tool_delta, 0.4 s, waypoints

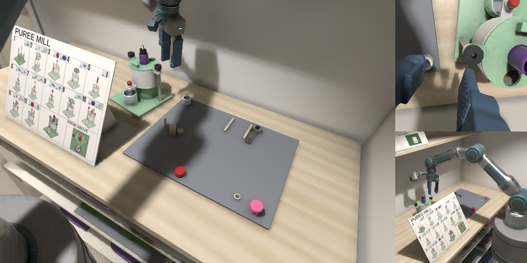R -84 360 757, -7 99 8, -65 -11 75, 42. Base. Camera 546, 4 68 73, 100 -6 0

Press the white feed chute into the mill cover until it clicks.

R458458560511499508500 B500500500
